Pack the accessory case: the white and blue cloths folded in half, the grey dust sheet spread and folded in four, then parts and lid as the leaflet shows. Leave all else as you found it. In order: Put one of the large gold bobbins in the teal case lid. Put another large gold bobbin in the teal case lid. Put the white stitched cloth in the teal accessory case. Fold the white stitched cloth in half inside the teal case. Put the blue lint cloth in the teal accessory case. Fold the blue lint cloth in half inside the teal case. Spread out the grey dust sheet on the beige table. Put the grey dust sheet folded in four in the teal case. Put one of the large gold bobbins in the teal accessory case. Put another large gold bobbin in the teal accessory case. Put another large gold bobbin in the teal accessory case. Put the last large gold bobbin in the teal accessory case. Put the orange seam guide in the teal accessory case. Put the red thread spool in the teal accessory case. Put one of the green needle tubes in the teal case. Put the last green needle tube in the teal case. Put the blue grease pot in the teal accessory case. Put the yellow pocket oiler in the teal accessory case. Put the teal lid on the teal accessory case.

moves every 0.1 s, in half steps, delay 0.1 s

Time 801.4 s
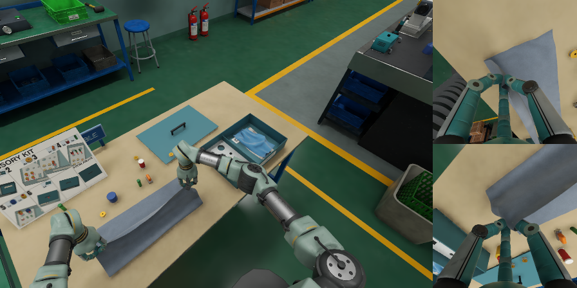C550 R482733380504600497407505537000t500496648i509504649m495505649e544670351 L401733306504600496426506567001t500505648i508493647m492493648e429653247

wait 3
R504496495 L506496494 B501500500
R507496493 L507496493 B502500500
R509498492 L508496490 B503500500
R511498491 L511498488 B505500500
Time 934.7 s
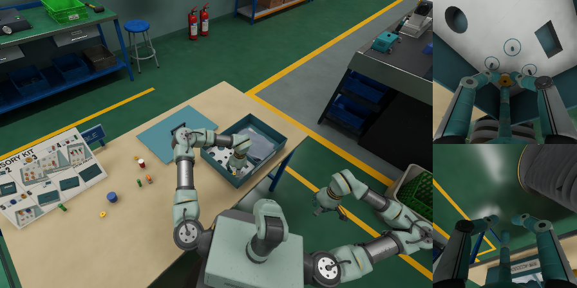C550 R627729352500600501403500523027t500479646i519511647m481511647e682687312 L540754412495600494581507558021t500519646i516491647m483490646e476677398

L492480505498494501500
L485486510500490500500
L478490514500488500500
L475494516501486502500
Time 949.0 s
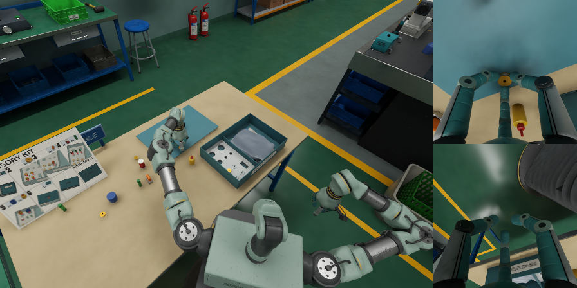C550 R627729352500600501403500523027t500479646i519511647m481511647e682687312 L462760457502600493565504576022t500519646i517490646m484491647e451688392

L506468494
L515458490
L529448486
L544438484
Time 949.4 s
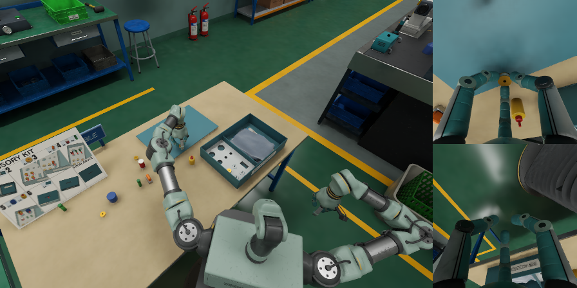C550 R627729352500600501403500523027t500479646i519511647m481511647e682687312 L463755457502600493565504576022t500519646i517490646m484491647e451686391

L555432479
L568432476500502500500
L577436472499504498500
L592446470497506499500
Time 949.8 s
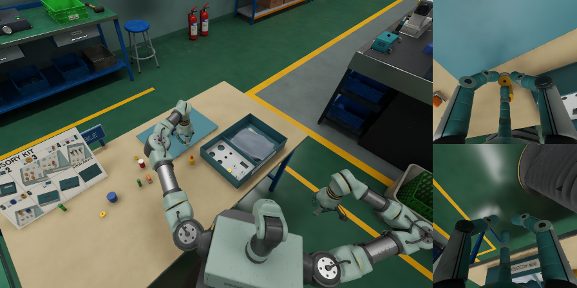C550 R627729352500600501403500523027t500479646i519511647m481511647e682687312 L472744454502600494565504575022t500519646i517490646m484491647e450678390

L604456469496508498500
L613466466494510499500
L616472462494512499500
L615480453494512499500
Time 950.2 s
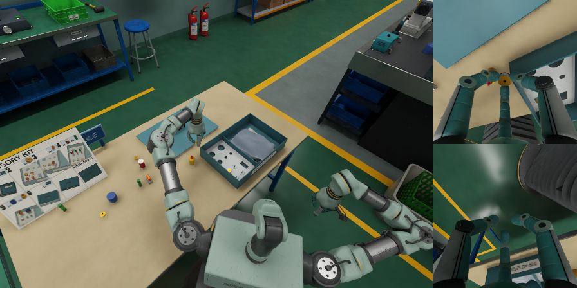C550 R627729352500600501403500523027t500479646i519511647m481511647e682687312 L489737448502600491569505572022t500519646i517490646m484491646e454673390

L612488445493512497500
L608496438493512497500
L606502432493512497500e542492514
L605508431493512497500
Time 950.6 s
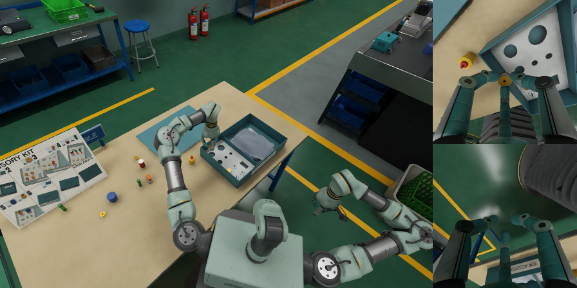C550 R627729352500600501403500523027t500479646i519511647m481511647e682687312 L508735439502599488574507567022t500519646i517490646m484491646e460670392

L604508429492512498500
L601510428493512500500
L595512430494512499500
L582518431
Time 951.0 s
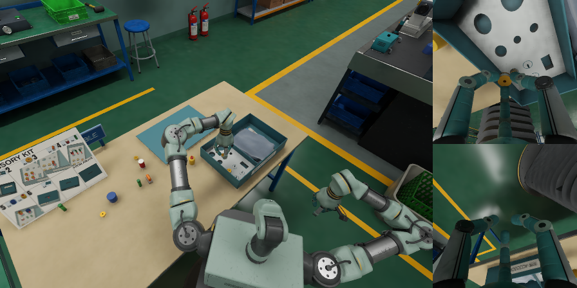C550 R627729352500600501403500523027t500479646i519511647m481511647e682687312 L525737427501599484579509561022t500519646i517490646m484491646e468669394

L570524434496506498500
L557530437
L548532441
L538534447
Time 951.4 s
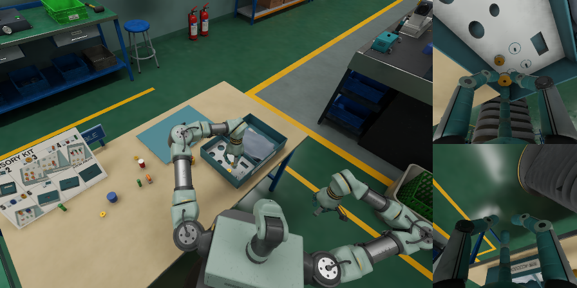C550 R627729352500600501403500523027t500479646i519511647m481511647e682687312 L537742416501598482581510558022t500519646i517490646m484491646e473671396

L528532458
L517532468
L509530477i497503499
L504526483
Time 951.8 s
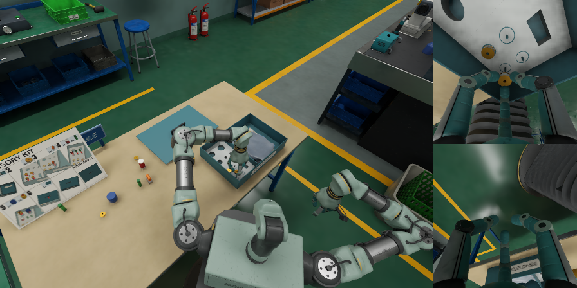C550 R627729352500600501403500523027t500479646i519511647m481511647e682687312 L542748409501598482581510558022t500519646i517490646m484491646e476675397

L501522490
L500514493
L500508496
hold
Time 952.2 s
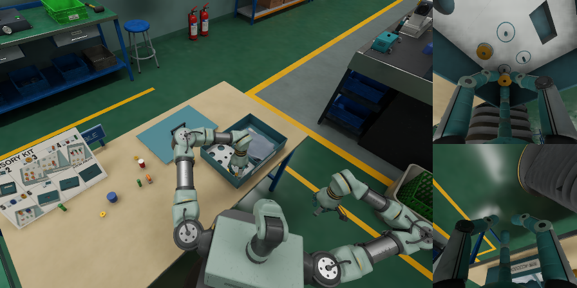C550 R627729352500600501403500523027t500479646i519511647m481511647e682687312 L543751408501598481581510558022t500519646i517491646m484491646e476678398

hold
hold
L496498498
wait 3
L497498499
L497500499
hold
L496502498
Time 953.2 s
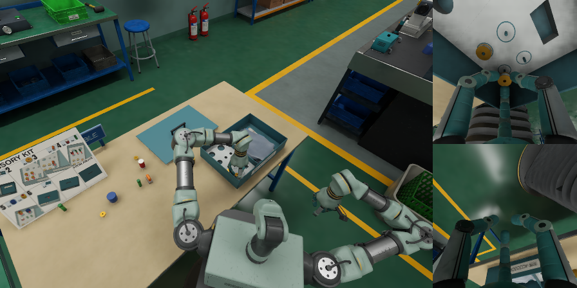C550 R627729352500600501403500523027t500479646i519511647m481511647e682687312 L543752408501598482581510558022t500519646i517491646m484491646e476678398

L496502498t500498499i495502498m504503498
L496504498
L497506499
L497508499
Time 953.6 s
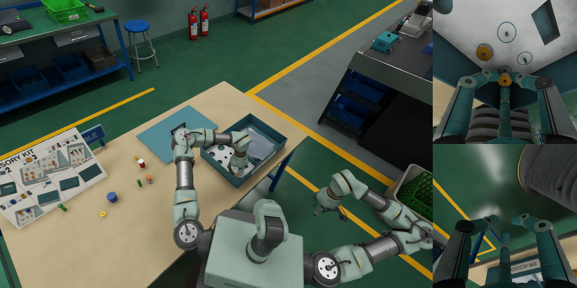C550 R627729352500600501403500523027t500479646i519511647m481511647e682687312 L542753408501598482581510558022t500519646i517491646m484492646e476679398

L499508498
L499508498
L499506498
L498506497
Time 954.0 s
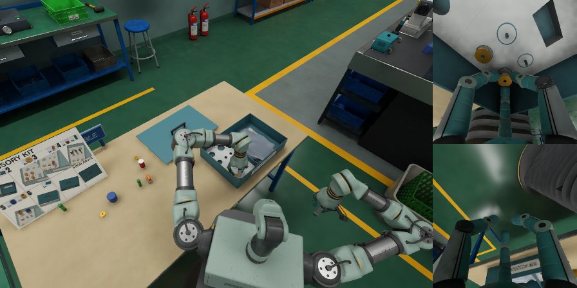C550 R627729352500600501403500523027t500479646i519511647m481511647e682687312 L542754408501598482581510558022t500519646i517491646m484492646e476680398

L498506497
hold
L499502498
L499500498i497502499m503501499
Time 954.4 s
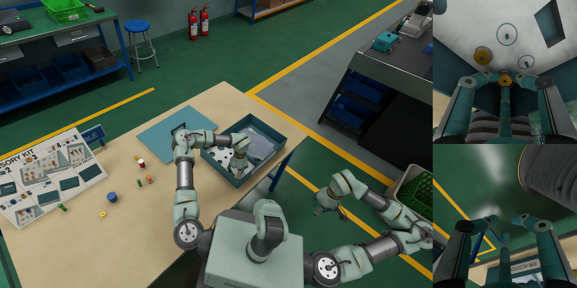C550 R627729352500600501403500523027t500479646i519511647m481511647e682687312 L542756408501598482581510558022t500519646i517491646m484492646e476680398

hold
hold
Li497503498
hold
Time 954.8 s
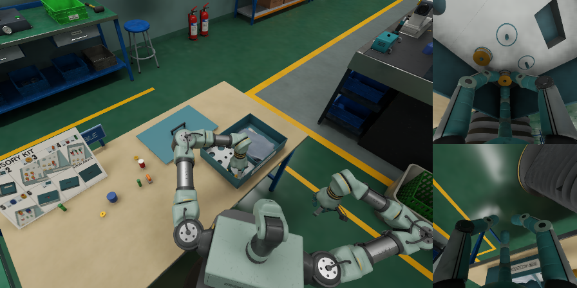C550 R627729352500600501403500523027t500479646i519511647m481511647e682687312 L542756408501598482581510558022t500519646i517491646m484491646e476681398

L496498498
hold
L496498500
hold
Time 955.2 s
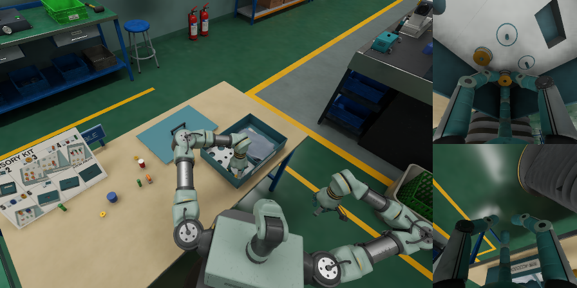C550 R627729352500600501403500523027t500479646i519511647m481511647e682687312 L542756408501598482581510558022t500519646i517491646m484491646e476681398

L497498499
hold
hold
hold
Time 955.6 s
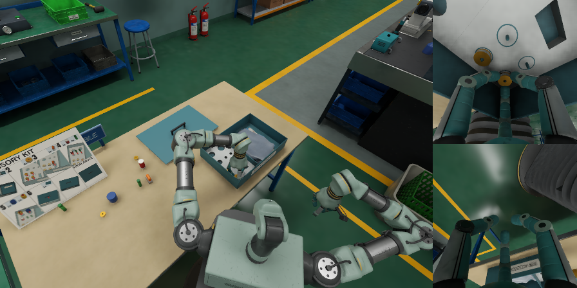C550 R627729352500600501403500523027t500479646i519511647m481511647e682687312 L542756408501598481581510558022t500519646i517492646m484491647e476681398

Lt500498500i496501499
L497500499
L497502499
hold
hold
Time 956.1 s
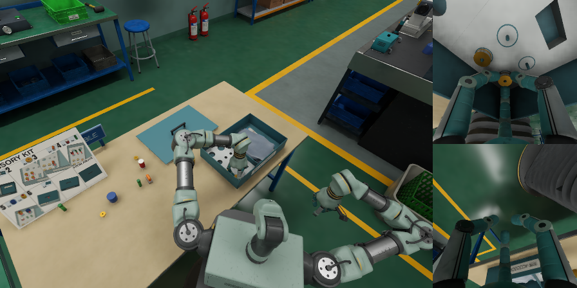C550 R627729352500600501403500523027t500479646i519511647m481511647e682687312 L542756408501598481581510558022t500520647i517491646m484491647e476681398

L498500497
hold
hold
hold
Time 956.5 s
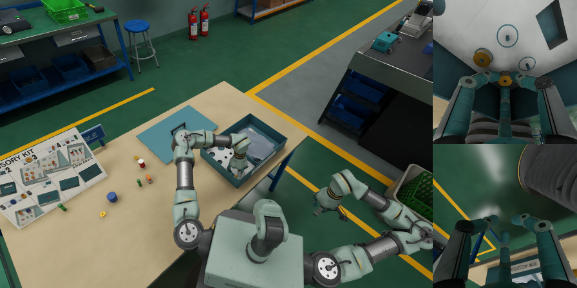C550 R627729352500600501403500523027t500479646i519511647m481511647e682687312 L542757408501598482581510558022t500519647i516491646m484491647e476681398

Lt500499499i499501499m502501499
Lt500499500i499500500m501500500
L497498499t500502500i501499500m499499500
Lt500503500i502498500m497498500
Lt500504500i503498500m497498500
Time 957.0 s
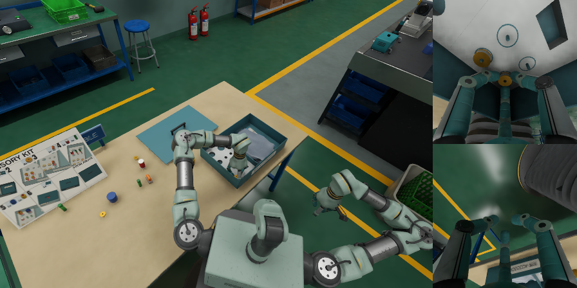C550 R627729352500600501403500523027t500479646i519511647m481511647e682687312 L542757408501598482581510558023t500520646i517491646m483491647e476681398

Li502499500
Lm498499500
Lt500502501
hold
Lm499499500
L499498498t500502500
hold
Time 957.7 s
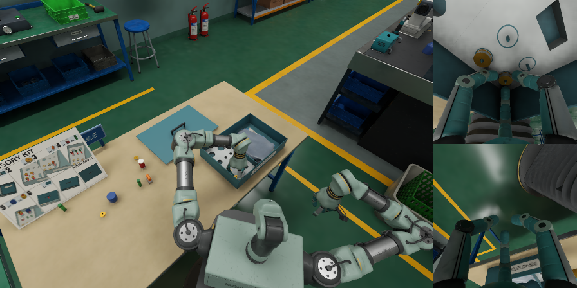C550 R627729352500600501403500523027t500479646i519511647m481511647e682687312 L542757408501598481581510558030t500524646i519489646m480489647e476681398

L499492498t500502500
L498484501m499499500
L497474502
L498466504t500499500
L498462504i501499500
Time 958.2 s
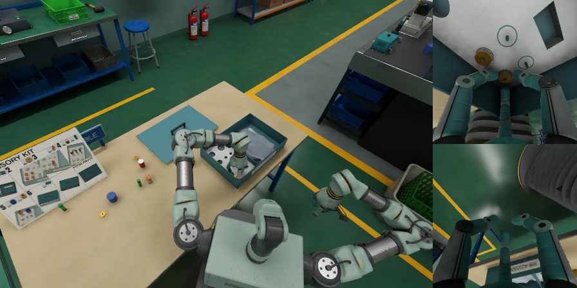C550 R627729352500600501403500523027t500479646i519511647m481511647e682687312 L542754408501598481581510558032t500525646i519489646m479489647e476680398

L498460504
L498466504
L497472502m501500500
L497482502
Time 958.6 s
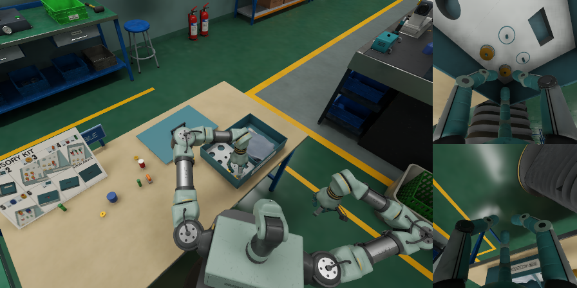C550 R627729352500600501403500523027t500479646i519511647m481511647e682687312 L542748409501598482581510558032t500524646i520488646m479488647e476676398

hold
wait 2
L497496499
L497492499
L492482503503500501500
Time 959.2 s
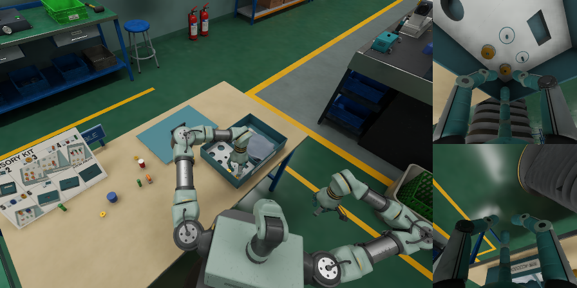C550 R627729352500600501403500523027t500479646i519511647m481511647e682687312 L542747410501598481581510558031t500524646i520488646m479489647e476675397

L487470506504502500500
L476454511507504500500
L465444515507506500500t500504500i504498500m496497500
L446444520507506500500
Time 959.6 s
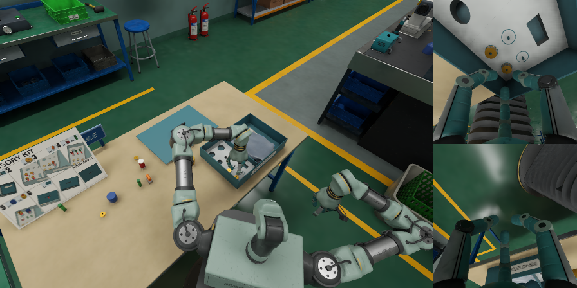C550 R627729352500600501403500523027t500479646i519511647m481511647e682687312 L540743411501599483581509558031t500524646i520488646m479489647e474672396

L427452523507508500500m497498500
L405464525507508500500
L390474528507510500500
L378480528507508500500
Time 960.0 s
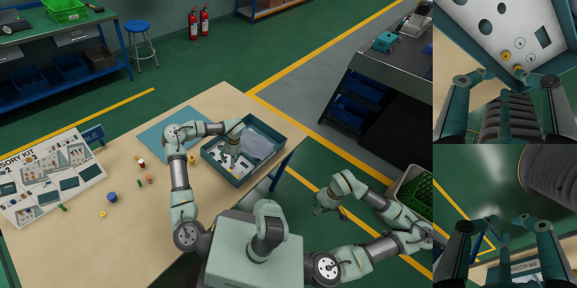C550 R627729352500600501403500523027t500479646i519511647m481511647e682687312 L530735415501599488584506555039t500528646i524486646m476486647e466667393

L375484527507510500500
L371488525506510498500
L372492522506510498500
L370498519504510500500
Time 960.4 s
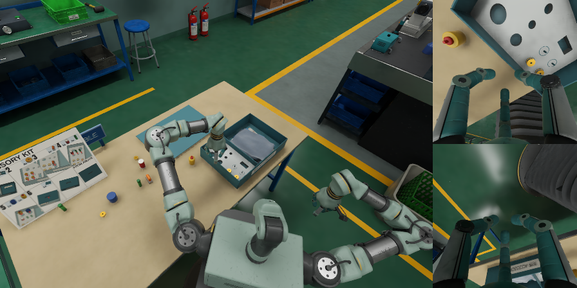C550 R627729352500600501403500523027t500479646i519511647m481511647e682687312 L510732421501600492587503550040t500528646i524486646m476486647e451666387

L370502516506510501500
L367506514504512502500
L365506512504512502500
L365506512503512501500
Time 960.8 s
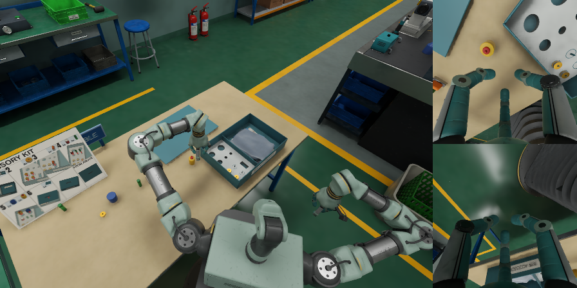C550 R627729352500600501403500523027t500479646i519511647m481511647e682687312 L488733425501600494589502545040t500528646i524486646m476486647e437668379

L367506511503510501500
L367508511503510501500
L367508511503510501500
L368508513503512501500
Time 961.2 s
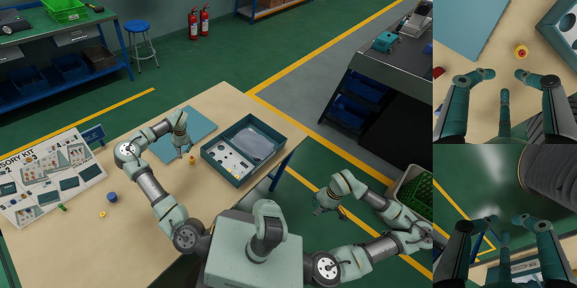C550 R627729352500600501403500523027t500479646i519511647m481511647e682687312 L466734428501600496592501539040t500528646i524486646m476486647e427671371

L368506513503512501500
L368506513504512502500e473528477
L367506511504512502500e478532483
L369508510504510502500
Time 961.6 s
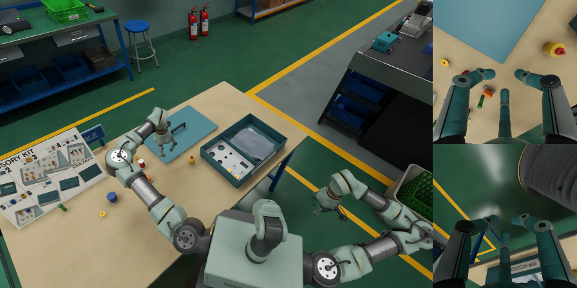C550 R627729352500600501403500523027t500479646i519511647m481511647e682687312 L443736431501600497595500533040t500528646i524486646m476486647e420674365

L372510511503510501500
L377512512503508501500
L385518509503508501500
L395526510
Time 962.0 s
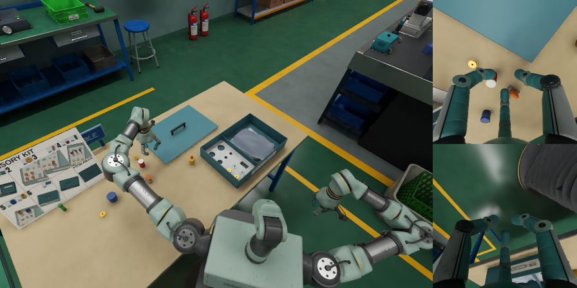C550 R627729352500600501403500523027t500479646i519511647m481511647e682687312 L421738433501600499596500527040t500528646i524486646m476486647e418678363

L407532510
L422538507
L438542507
L459544503
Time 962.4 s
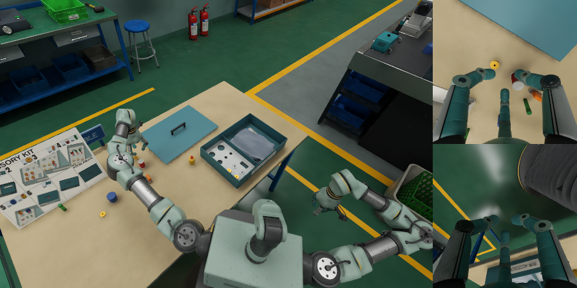C550 R627729352500600501403500523027t500479646i519511647m481511647e682687312 L405744436501600499597499525040t500528646i524486646m476486647e420682367

L477544501
L490538499
L496532498
L501520497
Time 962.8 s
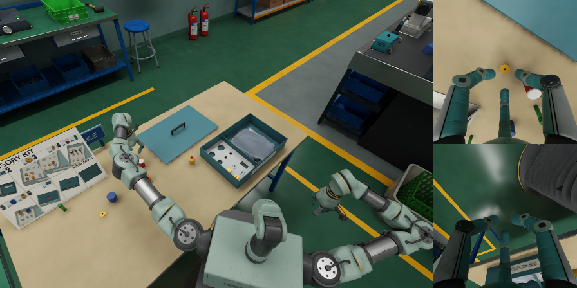C550 R627729352500600501403500523027t500479646i519511647m481511647e682687312 L399752437501600499597500525040t500528646i524486646m476486647e422686370

hold
hold
hold
hold
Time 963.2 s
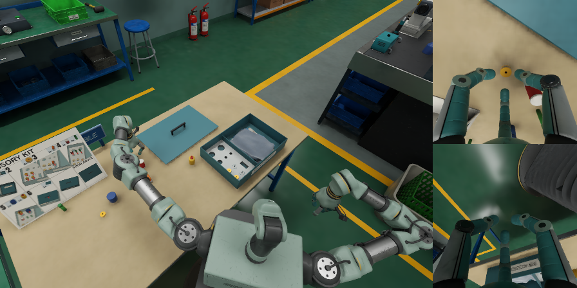C550 R627729352500600501403500523027t500479646i519511647m481511647e682687312 L399755437500600500597500525040t500528646i524486646m476486647e422688371

hold
L503496498
L505496497
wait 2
L502494496
hold
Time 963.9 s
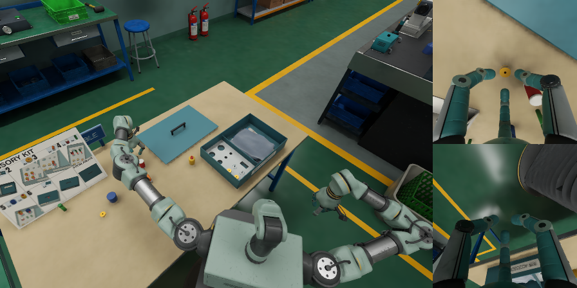C550 R627729352500600501403500523027t500479646i519511647m481511647e682687312 L399755437500600500597500525040t500528646i524486646m476486647e422688370

hold
L502500496
L502504496
L504514495
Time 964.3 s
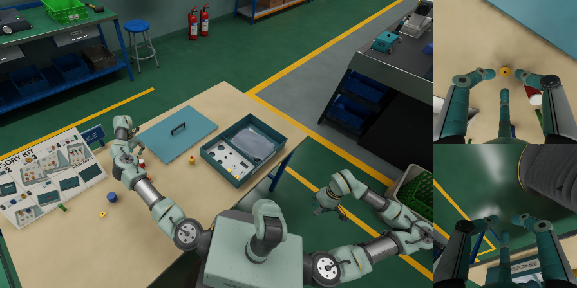C550 R627729352500600501403500523027t500479646i519511647m481511647e682687312 L399754437500600500597500525040t500528646i524486646m476486647e422688370

L504522495
L504528495
L504530495
L502524496
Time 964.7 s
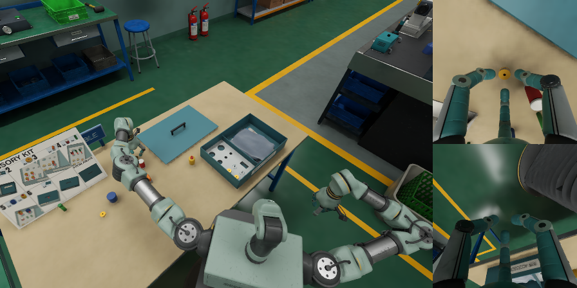C550 R627729352500600501403500523027t500479646i519511647m481511647e682687312 L399758436500600500597500525040t500528646i524486646m476486647e421689370

L503518498
L503510498
L503506498
hold
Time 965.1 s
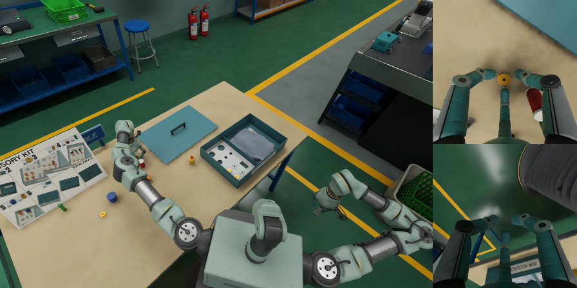C550 R627729352500600501403500523027t500479646i519511647m481511647e682687312 L400762436500600500597500525040t500528646i524486646m476486647e422691370

L501502497
hold
hold
hold
